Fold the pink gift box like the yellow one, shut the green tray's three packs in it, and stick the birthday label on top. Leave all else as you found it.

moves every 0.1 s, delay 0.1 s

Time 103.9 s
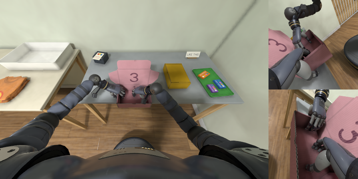C555 R509654338499600501419498558060t515507624i521580625m504583626r488581622l473582610e580624267 L471653338516599499402516507035t515478624i521428625m504428625r487428621l472426609e400606277 E500555

R503512497499499498500t501511499 L504500500501500510500
Rm500496499 L506502501501500515500
R502512498t501510500 L506502502501500513500t500502500i500498500m500498500r500498500l500498500
Rt501509500m500494500 Lt500499500i500499500m501500500r500501500l500501500
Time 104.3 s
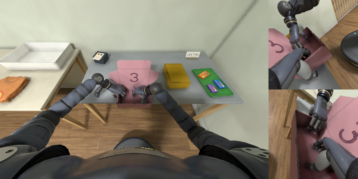C555 R509654338500600501418499558055t515512624i521581625m504582625r488581622l473582610e581624268 L473653338500600500400500507036t515479624i521427625m504428625r487427621l472425609e402605282 E500555

Rm500498500 L500502501500500502500t500495500i500504500m500505500r500504500l500505500
Rm500501500 L499503501i500504500m500505500l500505500
Ri501497500 L499503501t500495500m500505500r500504500l500505500
Rt501508500 L498502501t500496500i500504500m500505500r500504500l500505500
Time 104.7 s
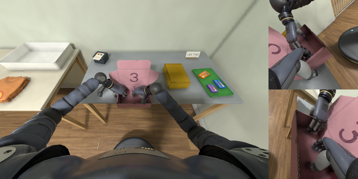C555 R509654338500600501418500558053t515513624i521582625m504579625r488581622l473582610e581624268 L473654339496600501400496507029t515475624i521430625m504431625r487430621l472429609e402605282 E500555

Lt500496500r500504500l500505500
Ri501496501 L498501501t500496500i500504500m500505500r500504500l500505500
Rm500501501 L497501501t500496500i500504500m500505500r500504500l500505500
R501512499499499500500 Lt500496500i500504500m500505500r500504500l500506500
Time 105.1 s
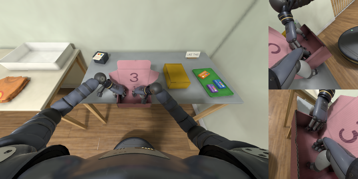C555 R509654338500600501418500558053t515513624i521582625m504580625r488581622l473582610e580624268 L472654338496600501400496507020t515470624i521434625m504436625r487435621l472435609e401605282 E500555

Rt500507500i500496500 L498500502t500496500i500504500m500505500r500504500l500506500
Lt500496500i500504500m500505500r500504500l500506500
Rt500505501 Lt500496500i500504500m500505500r500504500l500506500
L500501501t500496500i500504500m500500499r500504500l501506500
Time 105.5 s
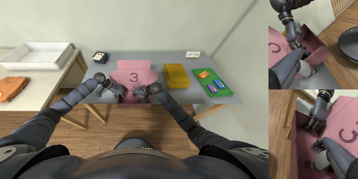C555 R509654338500600501418499558051t515515624i521581626m504580625r488581622l473582610e581624268 L471654338496600501400496507010t515466624i521439625m504442626r487440621l472442609e401604282 E500555

Rt500504501i500496500 Lt500496500i500504500m500499499r500505500
Rt500503500 Lt499500500i500504500r500505500
Lt500493498i500503499m500503500l500499500
Rt500502500 Lt502482493i499508497m500506499
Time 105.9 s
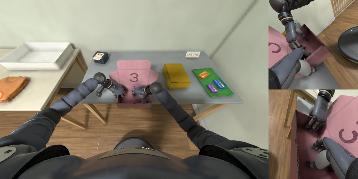C555 R509654338500600500418500558049t515516625i521579626m504580625r488581622l473582610e580624268 L471654338496600501400496507008t515464625i521441626m504441625r487445622l473446610e401604282 E500555

Rt500502500 Lt504472487i499513494m501509497r501504498
Lt504472486i499514494
Rt500501500i501499500 Lt503472487i500515494m501509496r501505498l500501500
Lr500504498
Rt500501499i500499499m500501499
Rt499500499
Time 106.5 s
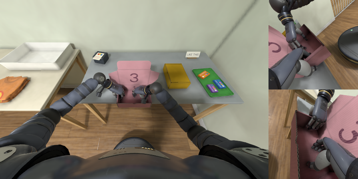C555 R509654338500600500418500558050t515515624i521579625m504580625r488581622l473582610e580624268 L471654338496600501400496507003t516462624i522442625m505444625r487445621l472446610e401604282 E500555

Ri500500499m500501500 L500501501t503474488i498514494
Lt501487496i499507498m500504499r500502499
Rt500500501i500500501 Lt500501500i501500500m500499500r501500500
Lt500502500i501498500m500498500r500498500l500498500
Rt500499501 L500502501t500502500i500497500m500497500r500497500l500496500
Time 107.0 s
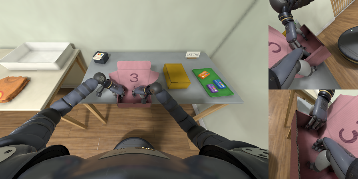C555 R509654338500600501418500558050t515515624i521579625m504580625r488581622l473582610e580624268 L471654338496600501400496507007t516464624i522441625m505442625r488444622l472446610e401604282 E500555

Lt500503500i500496500m500496500r500496500l500495500
Ri501501501 Lt500507500i500493500m500494500r500492500l500493500
Rt500498501m500500501 Li499494500r500493500l499490500
Li499498500l501493500
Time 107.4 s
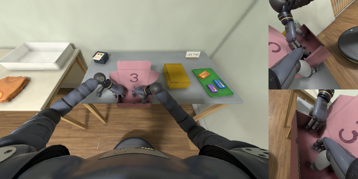C555 R509654338500600501418499558051t515515624i521579625m504581625r488581622l473582610e581624268 L471654338496600501400496507019t515469624i522435625m504437625r487437621l472438610e401605282 E500555

Rt499498501 Ll500495500
Ri500502500 Li499500500m500499500r500499500l500498500
Rt499497501i500503500 L500497502t500502500i500498500m500498500r500498500l500497500
L500491502t500501500i500499500m500499500r500499500l500499500
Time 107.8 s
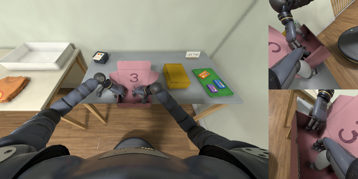C555 R509654338500600501418500558050t515515625i521579626m504581626r488581622l473582610e581624268 L471653338496600500400496507022t515471624i521434625m504435625r487434621l472433610e401604282 E500555

R502502498t499494500i501506500m500503500r500502500l500503500 L500481501t500504500i500497500m500496500r500496500l500496500
R502486498t499495500i500503500m500501500r499500500l500501500 L500472501t500501500i500499500m500499500r500499500l500499500
R502472499t500498500 L500463501t500505500i500496500m500495500r500495500l500495500
R502466500t501502500i500498500m500498500r500499500 L500459500t500501500i500499500m499500500r500499500l500500499
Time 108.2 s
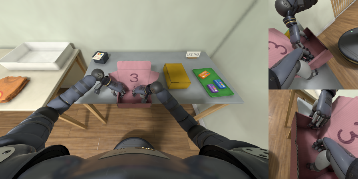C555 R509648337500600500418500557058t514510625i521583626m504582626r487581622l473584610e581623269 L471642338496600501400496507027t515474624i521432625m504432625r487432621l472430610e399601283 E500555

R507464497501503501500i500497500 L506466493500498499500t499500500i500501500r500501500
R514459496502507502500 L514479485500495499500t500498500m500502500r500502500l500502500
R525460493504511503500 L516491483500490499500
R535467489505514503500 L511498487501484499500
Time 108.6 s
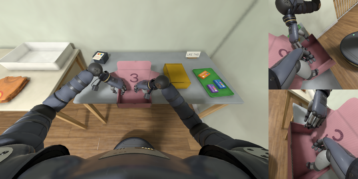C555 R515632336498600503424496565054t515512625i521580626m504581626r488581622l473583610e586621270 L476632333497600501400497499026t515474624i521432625m504432625r487432621l472430609e398600283 E500555

R543478487505516504500 L507501491502482499500
R547487487506517504500e528501459 L506502492502481498500
R550494489506516504500e527499454 L506502493502481498500
R551497493506516504500e525496453 L506501493502481498500
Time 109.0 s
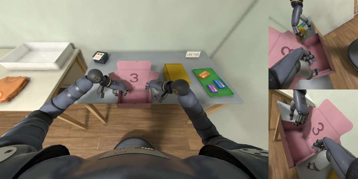C555 R532625331494599512440487579053t515512625i521580626m504581626r488581622l473583610e595621259 L478632330499600503403499475026t515474624i521433625m504433625r487432621l472430609e395602278 E500555

R551499498505516504500e521494456 L506501493502481498500
R551502502505516504500 L506502493502481498500
R545503505505515503500 L506503493502482498500
R535504506504512502500 L506502493501482498500
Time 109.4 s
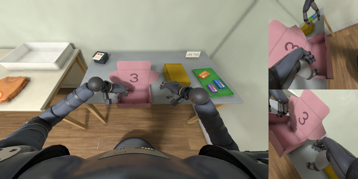C555 R556625332491597523463476590053t515512625i521580626m504580626r488581622l473583610e605618237 L481633327501600506416504446026t515474624i521433625m504433625r487432621l472430609e395607271 E500555

R521503506503507501500 L506502493501481499500
R509502503 L506503493502481499500
R502501501500501500500 L506503493502481498500
R500500500 L506502493502481498500
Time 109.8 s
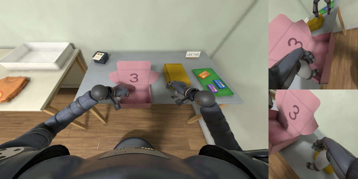C555 R562626333491596526470473591053t515512625i521580626m504580626r488581622l473583610e605618233 L484634324501600508434507425026t515474624i521433625m504433625r487432621l472430609e400614266 E500555

L506502493502481499500
L507502493502481499500
L507503494502481499500
L506503493502482499500
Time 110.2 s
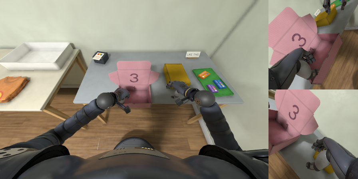C555 R562626333492596525470473591053t515512625i521580626m504580626r488581622l473583610e605618233 L486635322501599511458511410026t515474624i521433625m504433625r487432621l472430609e409621261 E500555

L506502493502482499500
L506502493502481498500m500501500l500501500
L505510495501486499500t500499500r500504500l500503500
L502521498500494500500t501492498i500504499m500502499e502503490
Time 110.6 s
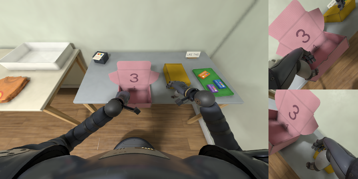C555 R561626333492596526470473591053t515512625i521580626m504580626r488581622l473583610e605618233 L489637319500599514482514403025t515474624i521433625m504433625r487433621l472431609e419627255 E500555

L500525500t500497500i500504500m500503500e493500491
L499522500t500493498i500504499m500502499l500501500e493500492
L500513500t501485496i500508498m500505499
L500505500t500499500i500501500m500501500
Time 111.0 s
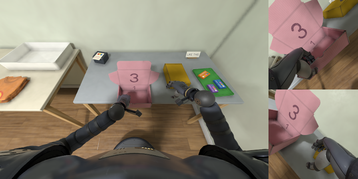C555 R562626333492596525470473591053t515512625i521580626m504580626r488581622l473583610e605618233 L489645319500599514483513402013t516465622i521438624m504436624r487436621l472433609e417627252 E500555

Lt501494498i500504499m500502499r500503500l500503500
Lt501490496i499506498m500504499
Lt501487496i499508498r500505500l500506500
Lt499511503i500498502m500501501
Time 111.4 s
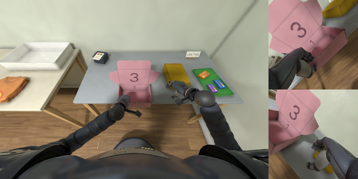C555 R562626333492596526470473591053t515512625i521580626m504580626r488581622l473583610e605618233 L489645319500599514483513402002t516458620i521442623m504440624r487438621l472436609e417627252 E500555

Li501494502m500501502r500505500l500506500
Lm500502502r500505500l500506500
Lt499505502m500504501r500505500l500506500
Lm500505500r500505500l500505500
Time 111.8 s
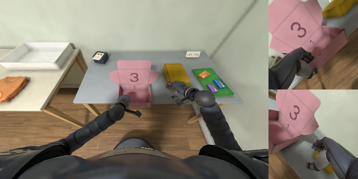C555 R562626333492596526470473591053t515512625i521580626m504580626r488581622l473583610e605618233 L489645319500599514483513402015t515470624i521437625m504442626r487445622l472444610e417627252 E500555

Lm500506499r500504500
Lm500506500
Lt501488497i499505499m500502499r500498500l501497500
Lt502477493i499510497m500503498
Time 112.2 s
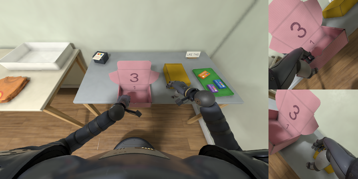C555 R562626333492596525470473591053t515512625i521580626m504580626r488581622l473583610e605618233 L489645319500599514483513402011t515468624i521437625m504448626r487448622l472446610e417627252 E500555

Lt503470488i499515495m500505496
Li500513495m500507496r500501500l500501500
Lt502481491m501511495
Lr500502500l500502500
L502500504i499511496r500502500l500502500
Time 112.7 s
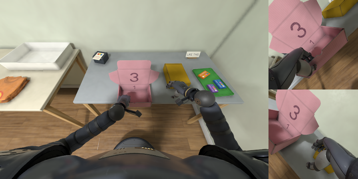C555 R562626333492596525470473591053t515512625i521580626m504580626r488581622l473583610e605618233 L489645319500599514483513402000t516457622i521444623m504447625r487447622l473445610e417627252 E500555

L506500512
L511500522t501480491i499511496m500511495
L516500531
L519500535
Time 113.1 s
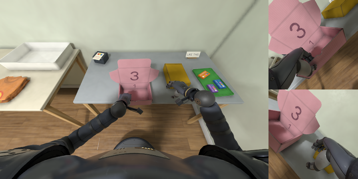C555 R562626333492596526470473591053t515512625i521580626m504580626r488581622l473583610e605618234 L492646326499599514483513402000t516458622i521444624m504448625r487449622l473447610e423627258 E500555

L519499536
L519500537t501479490i500513495m501511494r500501500l500501500
L519500537e520492528
L518499536501501500500
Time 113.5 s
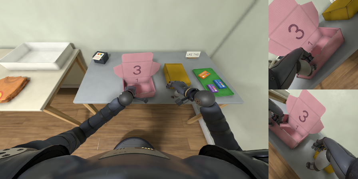C555 R562626333492596526470473591053t515512625i521580626m504580626r488581622l473583610e605618233 L500646342499599513483513402000t517458622i521444624m505448625r487449622l473447610e433625270 E500555

L518500536
L519500536
L519500535
L519500536
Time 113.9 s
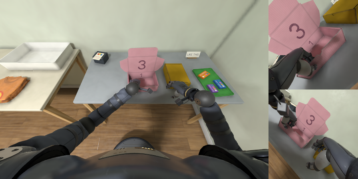C555 R562626333492596526470473591053t515512625i521580626m504580626r488581622l473583610e605618233 L508646357499599514482513403000t517458622i522444624m506448625r487450622l473448610e443620281 E500555

L518500536
L518500536500501499500e519479527
L519500536e514472532
L516500532e511471530
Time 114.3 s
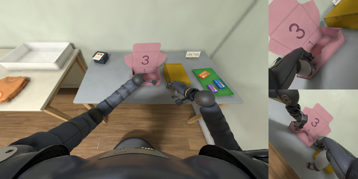C555 R562626333492596526470473591053t515512625i521580626m504580626r488581622l473583610e605618233 L516646373500599513481513403000t517458622i522444624m506448625r487450622l473448610e451611293 E500555

L512500524t500480491i498512495e509476523
L507500514t500490496i499506498m499505497e505485514
L502500506t500501500i501500500m500499500
L500500501t500501500i501498500m500498500r500498500l500498500
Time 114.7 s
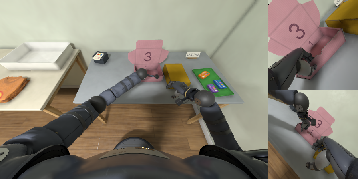C555 R561626333492596526470473591053t515512625i521580626m504580626r488581622l473583610e605618233 L521646382500599514481513403000t517459623i521444624m505448625r487450622l473448610e454604299 E500555

Lt500502500i501497500m501497500r500496500l500496500
Lt500503500i500496500m501496500r500495500l500495500
L500500500t499510501i500490501m501489500r500491500l500488500
Lt499512501i499491501m499489500r500487500l500487500
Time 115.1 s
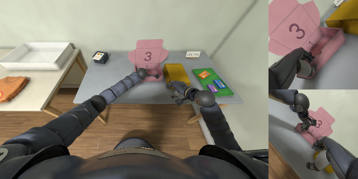C555 R562625333492596526470473591053t515512625i521580626m504580626r488581622l473583610e605618233 L521646382500599514481514403004t517462623i522440624m506444625r487446622l473444610e454604299 E500555

Lt498509501i499495501m499491500
Lt499505501m498496500r500492500l500494500
Lt499501501r500498500l500498500
L500492500t500503500i500498500m499497500r500497500l500497500e497494505
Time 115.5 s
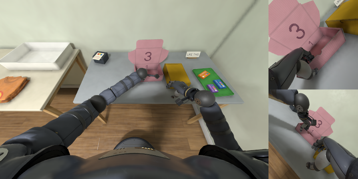C555 R562625333492596526470473591053t515512625i521580626m504580626r488581622l473583610e605618233 L521646382500599514481514403024t515473624i521433626m505434625r487433621l473431610e454604299 E500555

L500481500t499500500i500501500m499500500r501500500l500500499e493488510
L494470495t500508500i500492500m500492500r500492500l500492500e484490509
L484465486501501500500t500513500i500487500m500487500r500489500l500489500
L475468478502502500500r500489500
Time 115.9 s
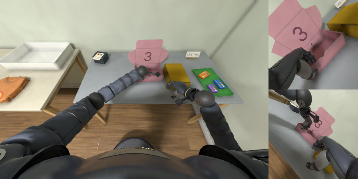C555 R561626333491596525470473591053t515512625i521580626m504580626r488581622l473583610e605618233 L519637380500599514481514403032t515476624i521430626m504430625r488429622l473427609e447601302 E500555

L467477471502504499500r500493500l500493500
L462485467503505498500
L461491466503504498500
L461495465503504499500r500499500
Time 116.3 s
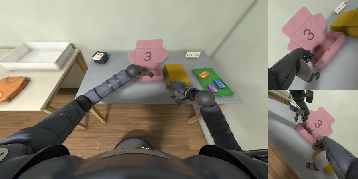C555 R562626333491596525470473591053t515512625i521580626m504580626r488581622l473583610e605618233 L505627368503598519476519405052t515486624i521419626m504419625r487420622l472417610e427606295 E500555

L461496465503505499500e449504474
L460498465503505498500e448500471
L460499465503504498500e449498467
L465501468502504498500
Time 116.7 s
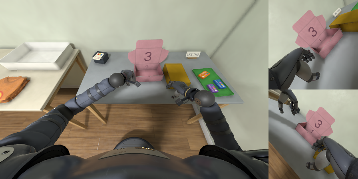C555 R562626333491596525470473591053t515512625i521580626m504580626r488581622l473583610e605618233 L489625353507597524471525408052t515487624i521419626m504419625r487419622l472417610e406607282 E500555

L472501475502503499500
L483501485501502500500
L494500494
hold
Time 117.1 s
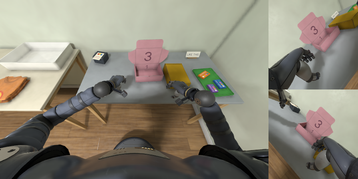C555 R562625333492596526470473591053t515512625i521580626m504580626r488581622l473583610e605618234 L479625344509596526467528410052t515487624i521419626m504419625r487419622l472417610e396605274 E500555

L500500501
hold
hold
hold
R499499500
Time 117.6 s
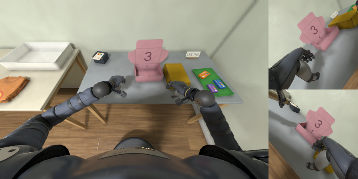C555 R562625333492596526470473591053t515512625i521580626m504580626r488581622l473583610e605618233 L479625344509596526467527410052t515487624i521419626m504419625r487419622l472417610e396605274 E500555

hold
hold
hold
B500500496
B500500487
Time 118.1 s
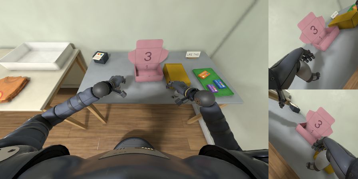C555 R561625333492596526470473591053t515512625i521580626m504580626r488581622l473583610e605618234 L479625344509596526467527410052t515487624i521419626m504419625r487419622l472417610e396605274 E500555

B500500473
L501500500 B500500459
R502500499 L502500500 B500500447
B500500438
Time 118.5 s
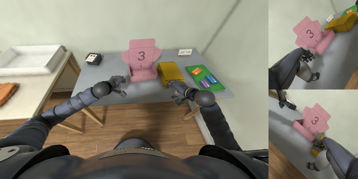C555 R561625333492596525470473591053t515512625i521580626m504580626r488581622l473583610e605618233 L479626344509596526467527410052t515487624i521419626m504419625r487419622l472417610e396605274 E500555

B500500431
B500500426
B500500424
R501500500 L501500500 B500500424
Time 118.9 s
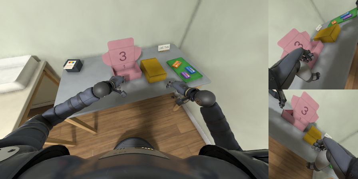C555 R562625333492596525470473591053t515512625i521580626m504580626r488581622l473583610e605618233 L479626344509596526467527410052t515487624i521419626m504419625r487419622l472417610e396605274 E500555

B500500427
B500500432
B500500440
B500500450
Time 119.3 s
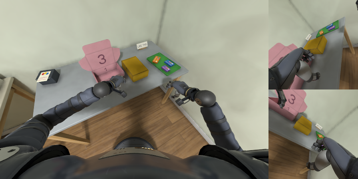C555 R562625333491596525470473591053t515512625i521580626m504580626r488581622l473583610e605618233 L479626344509596526467527409052t515487624i521419626m504419625r487419622l472417610e396605275 E500555

R499500500 L499499500 B500500462
R498500500 L498499500 B500500475
B500500489
R498499501 L498501499 B505500500
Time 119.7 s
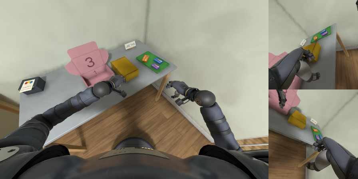C555 R561625333491596526470473591053t515512625i521580626m504580626r488581622l473583610e605618233 L479625344509596526467527409052t515487624i521419626m504419625r487419622l472417610e396605275 E500555

B517500508
B531500514
L500502505 B543501520
B552501524
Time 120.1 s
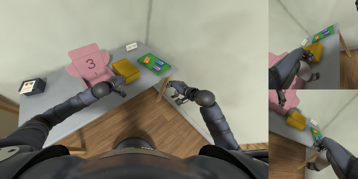C555 R561625334491596526470473591053t515512625i521580626m504580626r488581622l473583610e605618234 L479625344509596526467528410052t515487624i521419626m504419625r487419622l472417610e396605275 E500555

B559501526
L499500500 B562502526
B561502527
B557501524
